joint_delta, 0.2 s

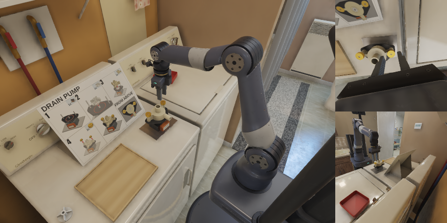R joints -1 33 67 0 79 167, 564 13 158, 1 0 -100, 26 -97 0, 37. Torso joints 511. Camera 42 553 757, 49 -54 -69, -75 -67 0

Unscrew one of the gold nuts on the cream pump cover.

R500501536500462500499
